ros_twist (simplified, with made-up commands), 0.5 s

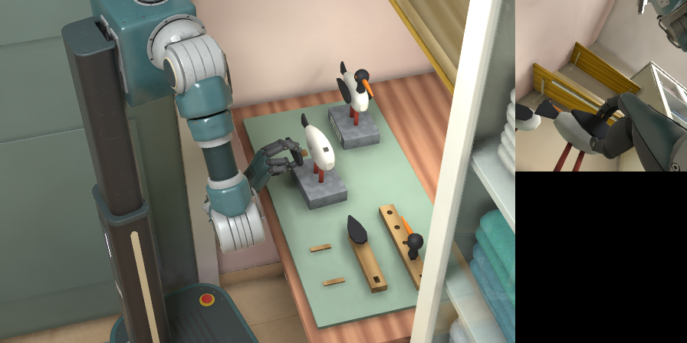R 314 -107 949, 99 -16 -2, 1 -3 100, 35, tips 15 21 124, 24 71 125, 6 71 126, -10 42 56, -22 42 51. Base. Camera -392 -1345 2290, 31 64 -70, 88 -47 -3

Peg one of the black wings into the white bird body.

twist: {linear: {x: 0.010, y: 0.001, z: 0.001}, angular: {x: 0.04, y: -0.06, z: -0.02}}
gripper: {position: 0.020}
thumb: {thumb_x: 0.000, thumb_y: 0.000, thumb_z: 0.000}
index: {index_x: 0.000, index_y: 0.000, index_z: 0.000}
middle: {middle_x: 0.000, middle_y: 0.000, middle_z: 0.000}
ring: {ring_x: 0.000, ring_y: 0.000, ring_z: 0.000}
little: {little_x: 0.000, little_y: 0.000, little_z: 0.000}
cmd_vel: {linear: {x: 0.000, y: 0.000}, angular: {z: 0.000}}
